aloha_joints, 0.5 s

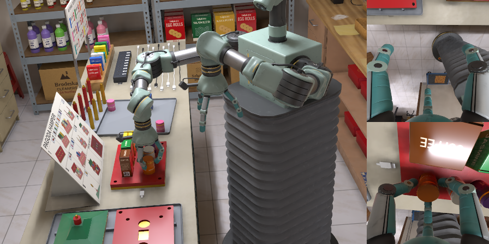R joints 87 23 -95 84 -123 101 -8, 553 -105 68, 0 0 -100, -79 -61 0, 47, tips 0 -32 147, 28 16 147, -26 15 147. L joints 115 37 -84 108 -111 130 -62, 422 163 329, 0 0 -100, 0 -100 0, 142, tips 0 82 147, 71 -41 147, -71 -41 147. Torso joints 373. Base. Camera 1207 1390 1124, -42 -77 -49, -85 52 -8
[2.006, 0.648, -1.465, 1.878, -1.939, 2.266, -1.086, 1.00, 0.000, 0.082, 0.147, 0.071, -0.041, 0.147, -0.071, -0.041, 0.147, 1.523, 0.403, -1.656, 1.463, -2.151, 1.759, -0.133, 0.33, 0.000, -0.032, 0.147, 0.028, 0.016, 0.147, -0.026, 0.015, 0.147, 0.373, 0.000, 0.000, 0.000]

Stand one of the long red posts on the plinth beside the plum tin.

[2.006, 0.648, -1.465, 1.878, -1.939, 2.266, -1.086, 1.00, 0.000, 0.082, 0.147, 0.071, -0.041, 0.147, -0.071, -0.041, 0.147, 1.618, 0.408, -1.649, 1.478, -2.103, 1.831, -0.172, 0.38, 0.000, -0.034, 0.147, 0.030, 0.017, 0.147, -0.030, 0.018, 0.147, 0.373, 0.000, 0.000, 0.000]
